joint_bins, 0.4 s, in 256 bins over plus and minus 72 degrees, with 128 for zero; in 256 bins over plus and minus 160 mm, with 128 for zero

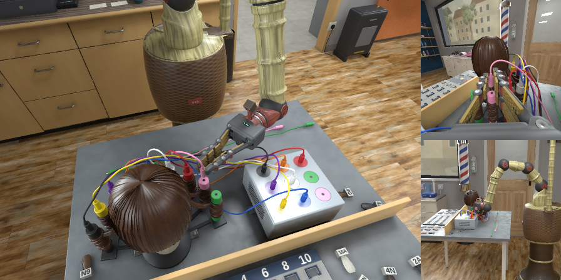R joints -20 41 30 93 -101 85 -16, 678 -49 187, 53 -84 -4, -84 -53 0, 12. Torso joints 232. Base. Camera 1037 -115 674, -66 14 -74, 23 97 -2

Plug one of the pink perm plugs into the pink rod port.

128 131 122 132 128 128 129 0 128 128 128 128
